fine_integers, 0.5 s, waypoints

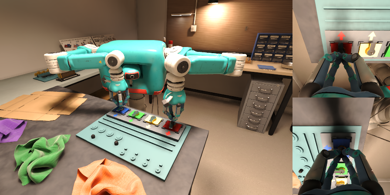R 370 40 867, 0 0 -100, -47 88 0, 10, tips 0 -11 123, 12 0 123, 0 12 123, -11 0 123. L 447 299 874, 1 0 -100, 47 -88 1, 0, tips 0 7 122, 8 0 124, 0 -6 123, -8 0 123. Base. Camera 954 319 1221, -86 -22 -46, -23 97 -3
36953,3977,86674,7557,-30486,-37,980,0,-1103,12306,1174,0,12301,0,1217,12282,-1143,0,12293,44703,29892,87424,30398,7670,88,0,0,658,12226,787,0,12380,0,-639,12349,-812,0,12305,0,0,0

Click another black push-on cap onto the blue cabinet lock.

36953,3997,86187,7567,-30475,-34,0,0,-213,11859,-253,0,11544,0,-157,11577,181,0,11539,44699,29896,87421,30398,7671,87,25,0,751,12172,726,0,12331,0,-773,12269,-514,0,12333,-13,0,1
